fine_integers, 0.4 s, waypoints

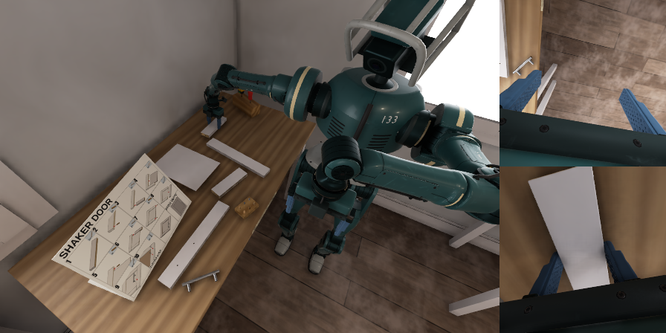R -86 -726 825, 7 -1 -100, 0 100 -1, 57. L 461 -23 1217, 0 0 -100, 0 100 0, 110. Base. Camera 781 -31 1719, -58 -30 -75, -48 88 2
-8631,-72620,82538,-18,30676,-117,5655,46128,-2287,121703,-5,31414,12,11000,0,0,0

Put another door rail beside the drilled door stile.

-2160,-66754,86068,-238,30651,-110,4664,46212,-2220,121680,-5,31416,-1,11000,34,0,2
